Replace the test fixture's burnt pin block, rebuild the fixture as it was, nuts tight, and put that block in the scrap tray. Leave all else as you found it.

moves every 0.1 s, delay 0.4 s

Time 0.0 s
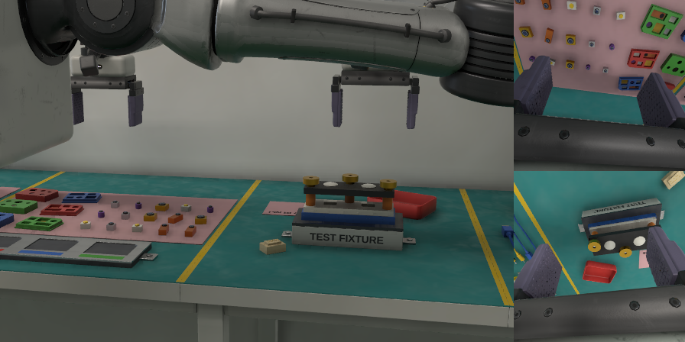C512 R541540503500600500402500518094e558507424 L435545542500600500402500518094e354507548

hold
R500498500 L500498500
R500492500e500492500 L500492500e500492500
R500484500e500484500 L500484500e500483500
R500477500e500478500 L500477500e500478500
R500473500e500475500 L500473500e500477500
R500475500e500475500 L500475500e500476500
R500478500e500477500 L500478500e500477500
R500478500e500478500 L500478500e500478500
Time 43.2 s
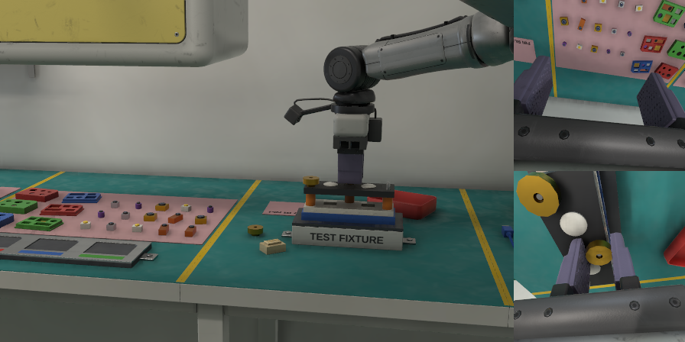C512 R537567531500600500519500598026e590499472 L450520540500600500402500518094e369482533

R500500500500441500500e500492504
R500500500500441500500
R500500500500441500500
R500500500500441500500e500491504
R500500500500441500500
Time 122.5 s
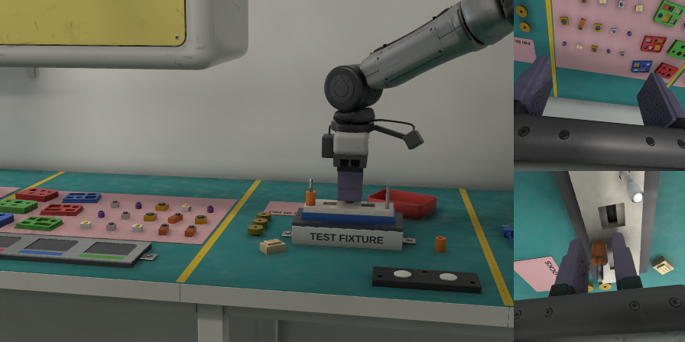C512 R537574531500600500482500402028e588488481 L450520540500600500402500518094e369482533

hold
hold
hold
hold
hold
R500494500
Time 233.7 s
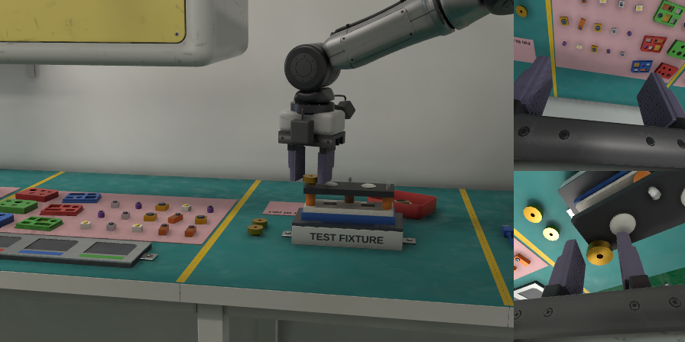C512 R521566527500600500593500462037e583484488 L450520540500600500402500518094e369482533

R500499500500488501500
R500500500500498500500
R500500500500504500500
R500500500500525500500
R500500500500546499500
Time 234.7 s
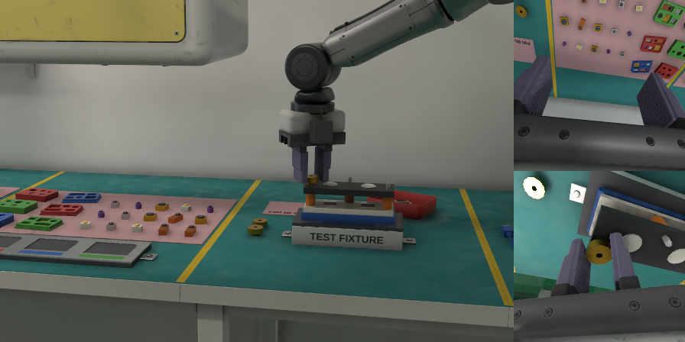C512 R521566527500600500600500510025e583482489 L450520540500600500402500518094e369482533

R500501500500558500500e501508497
R500501500499557500500
R500501500499557500500
R500501500500558500500
R500501500500557500500e501509496
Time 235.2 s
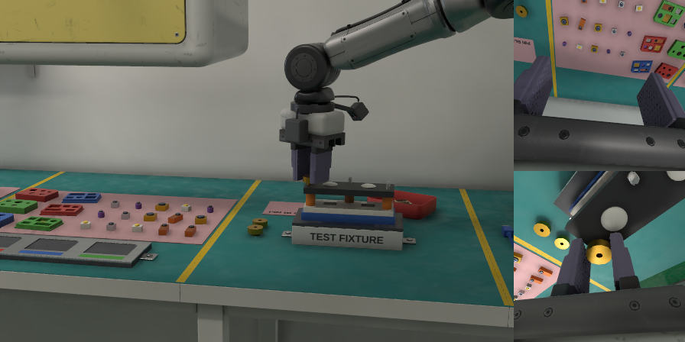C512 R521566527500600501554500416025e584487486 L450520540500600500402500518094e369482533

R500501500500557500500
R500501500500558500500
R500501500499558500500e501508496
R500501500499557500500
R500501500500557500500
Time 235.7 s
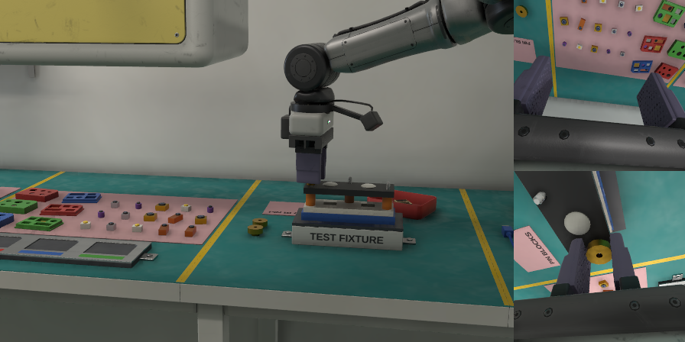C512 R521566527500600500461500408025e584491484 L450520540500600500402500518094e369482533

R500501500500558500500
R500501500500558500500e500509496
R500501500500558500500
R500501500500557500500
R500501500500557500500e500510495
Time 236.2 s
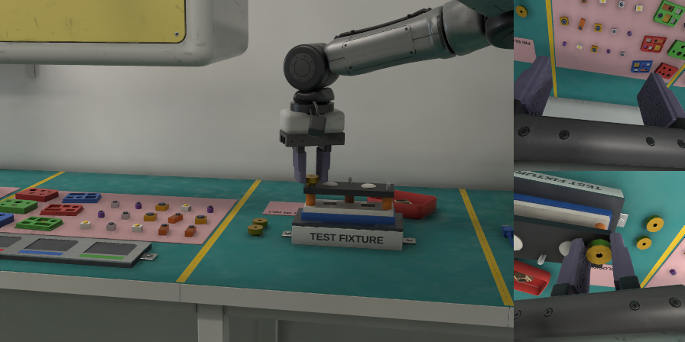C512 R521566527500600500400500492025e585496482 L450520540500600500402500518094e369482533

R500501500500558500500
R500501500500554500512
R500501500500533500500
R500501500500512500500
hold
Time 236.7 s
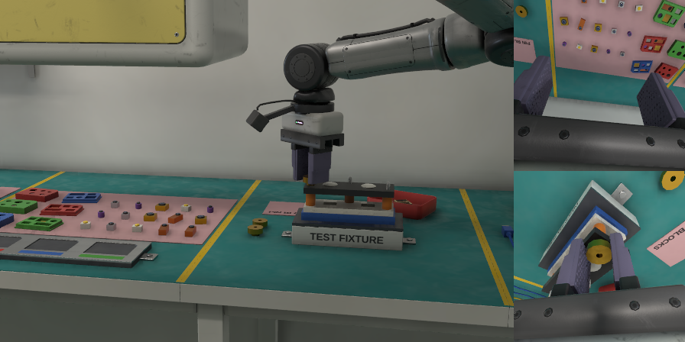C512 R521566527500600500447500585025e585502479 L450520540500600500402500518094e369482533

hold
hold
hold
hold
R500500500500475500500e501491504
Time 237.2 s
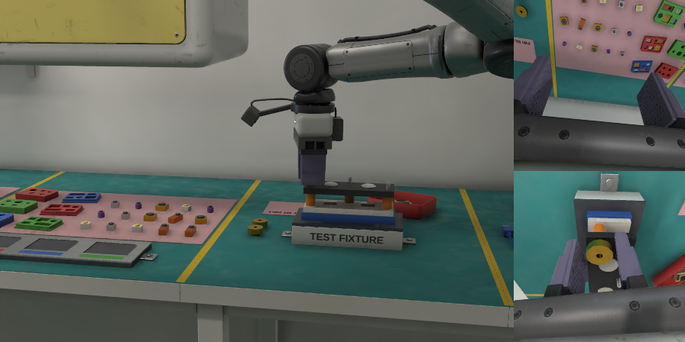C512 R521566527500600500497500600037e584505477 L450520540500600500402500518094e369482533

R500500500500451500500
R501499501500443500500
R500500500500443500500
R500500500500443500500e501489505
R500500500500443500500
R500499500500443501500
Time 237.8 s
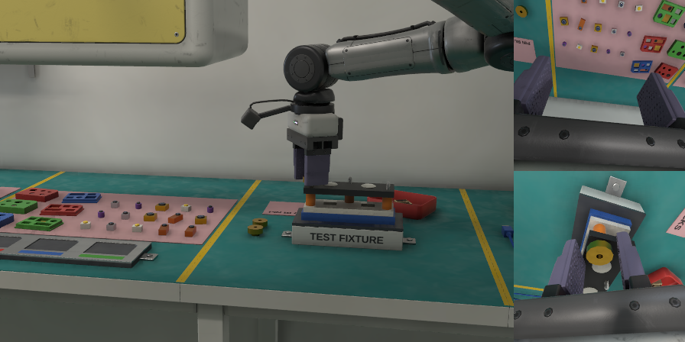C512 R521566527500600500461500592037e585502479 L450520540500600500402500518094e369482533

R500500499500442500500e500488505
R500500500500443500500
R500500501500443500500
R500500500500442500500
R500500500500443500500e498489506
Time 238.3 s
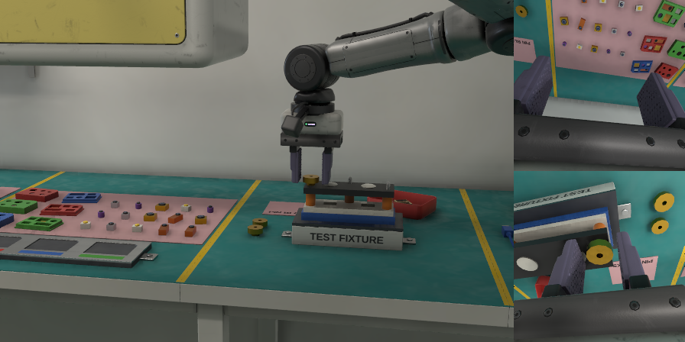C512 R521566527500600500400500508037e585497481 L450520540500600500402500518094e369482533

R500500500500443500500
R500499501500443500500
R500500500500442500500e498491505
R500500500500443500500
R500500500500443500500
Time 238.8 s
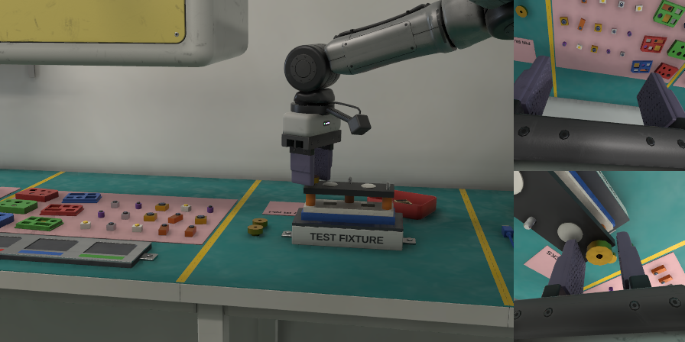C512 R521566527500600500456500410037e584491484 L450520540500600500402500518094e369482533

R499500500500442500500e498489505
R500500499500442500500
R500499500500443501500
R500500500500443500500e498491504
R500500500500442500500
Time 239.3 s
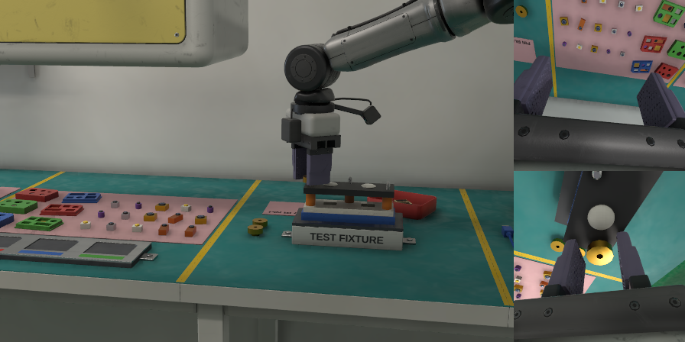C512 R521566527500600500559500419037e583486487 L450520540500600500402500518094e369482533

R500500500500442500500
R500500500500447500478e498489504
R500500500500467500500
R500499501500489500500
R500500500
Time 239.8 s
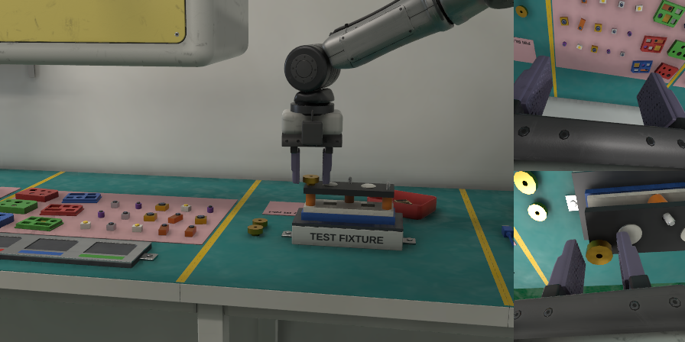C512 R521566527500600500600500505037e582482489 L450520540500600500402500518094e369482533

R500500500500504500500
R500500500500524500500
R500500500500546500500
R500500500500556500500
R500500500500557500500e503507496
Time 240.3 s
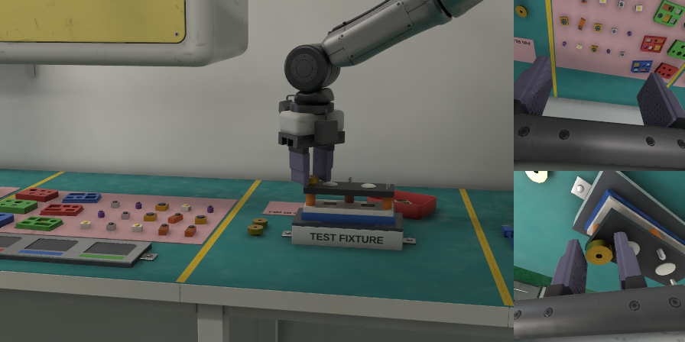C512 R521566527500600500585500553028e581479490 L450520540500600500402500518094e369482533

R500500500500557500500
R500500500500558500500
R500500500500558500500
R500500500500557500500e501507497
R500500500500557500500
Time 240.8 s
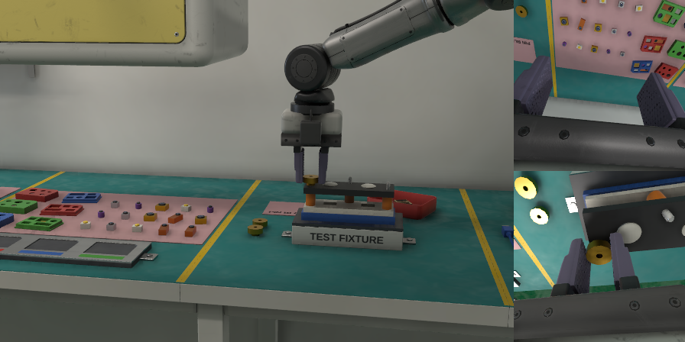C512 R521566527500600500597500477025e583483488 L450520540500600500402500518094e369482533

R500500500500557500500
R500500500500558500500
R500500500500557500500e501509496
R500500500499557500500
R500500500499558500500
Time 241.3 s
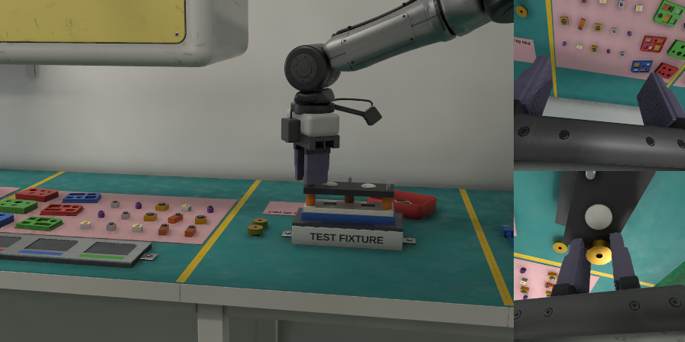C512 R521566527500600500524500403025e584488486 L450520540500600500402500518094e369482533

R500500500500558500500e501508496
R500500500500557500500
R500501500500557500500
R500501500500558500500e500509496
R500501500500558500500
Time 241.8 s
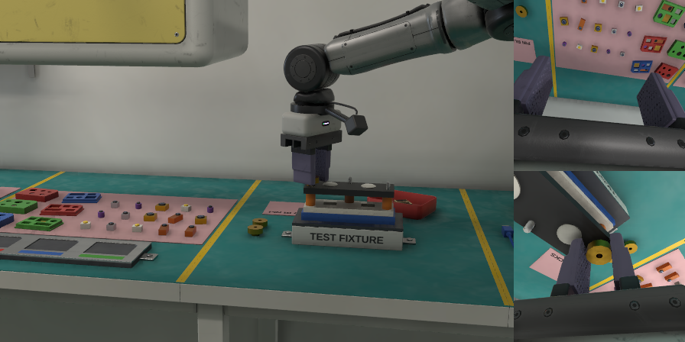C512 R521566527500600500425500434025e585494483 L450520540500600500402500518094e369482533

R500501500500557500500
R500501500500557500500
R500501500500557500500e500508496
R500501500500558500500
R500501500500554500512
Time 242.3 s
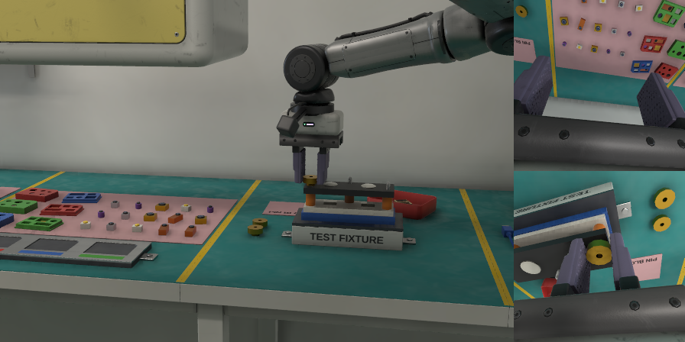C512 R521566527500600500407500536025e585498481 L450520540500600500402500518094e369482533

R500501500500533500500
R500501500500512500500
hold
hold
hold
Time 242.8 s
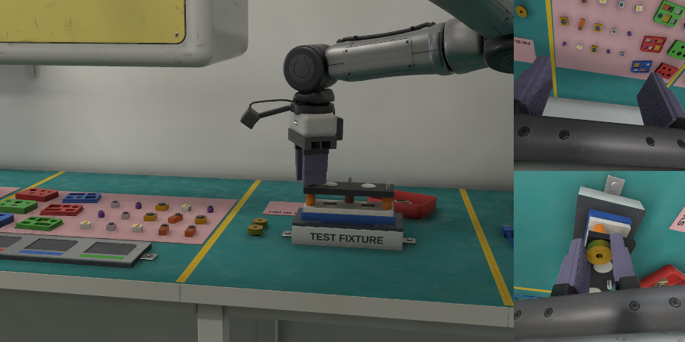C512 R521566527500600500486500599025e584504478 L450520540500600500402500518094e369482533

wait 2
R500499500500475500500
R500499500500451500500e501489505
R501500501500443500500
R501500500500443500500
R500500499500443501500e501488505
